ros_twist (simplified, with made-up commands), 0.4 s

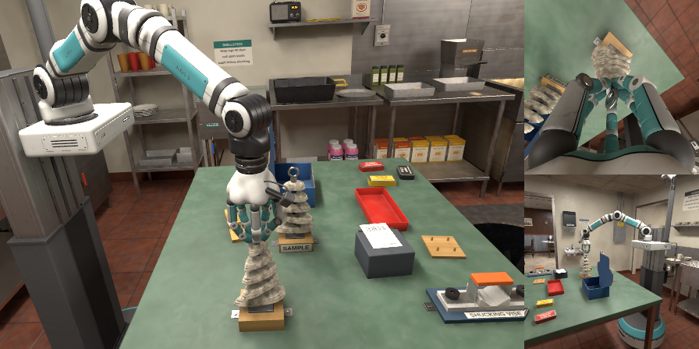R 613 -404 223, 0 0 -100, -97 23 0, 16, tips 0 -15 146, 15 -4 146, 10 14 147, -9 14 147, -15 -6 147. Base. Camera 654 -1022 633, -3 91 -41, 100 1 -5

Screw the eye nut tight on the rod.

twist: {linear: {x: 0.001, y: 0.000, z: 0.001}, angular: {x: 0.00, y: 0.00, z: 1.83}}
gripper: {position: 0.028}
thumb: {thumb_x: 0.000, thumb_y: -0.017, thumb_z: 0.001}
index: {index_x: 0.015, index_y: -0.005, index_z: 0.000}
middle: {middle_x: 0.006, middle_y: 0.009, middle_z: -0.001}
ring: {ring_x: -0.009, ring_y: 0.011, ring_z: 0.000}
little: {little_x: -0.018, little_y: -0.006, little_z: -0.001}
cmd_vel: {linear: {x: 0.000, y: 0.000}, angular: {z: 0.000}}
